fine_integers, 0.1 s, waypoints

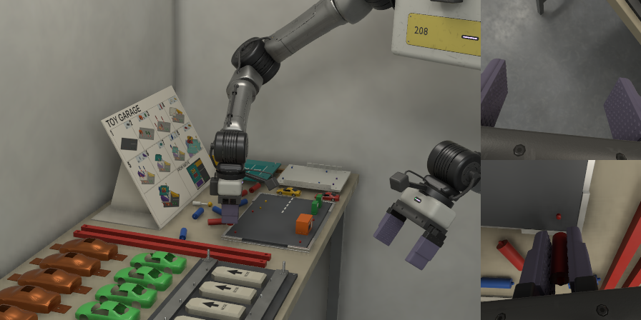R 412 -329 53, 0 0 -100, 69 72 0, 15. L 465 198 181, 54 -19 -82, -34 -94 0, 94. Base. Camera 1451 893 724, -62 -72 -31, -76 65 2
41215,-32913,5338,11690,29144,-7,1495,46541,19793,18085,28615,-5008,9005,9400,0,0,0

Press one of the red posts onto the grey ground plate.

40364,-32017,4221,11701,29164,13,0,46556,19784,18144,28631,-4961,8899,9400,19,-6,7
